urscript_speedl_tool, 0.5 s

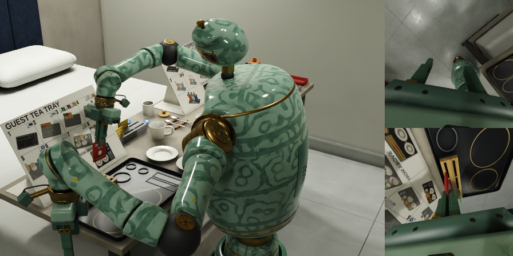R -304 726 1386, -16 96 -24, 85 0 -53, 4. L -273 705 858, 0 100 0, -7 0 100, 70. Base. Camera 903, 0 44 90, 100 0 0

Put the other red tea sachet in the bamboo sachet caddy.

speedl(in_tool([-0.101, 0.054, 0.123, 0.00, -0.03, 0.00]), a=5) # right
rq_move(255) # right
speedl(in_tool([0.000, 0.000, 0.000, 0.00, 0.00, 0.00]), a=5) # left
rq_move(93) # left
set_base([0.000, 0.000, 0.000])
